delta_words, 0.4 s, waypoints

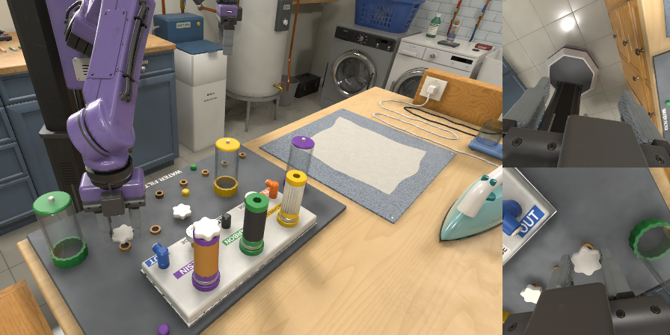R -200 449 423, 0 100 0, -96 0 -26, 40. L -61 262 1052, 0 100 0, 22 0 -98, 94. Base. Camera 509, 5 56 83, 100 -8 0

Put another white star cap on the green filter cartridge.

R right 80 up 98 near 1 tipaway 0 close 6 L right 0 tipaway 0
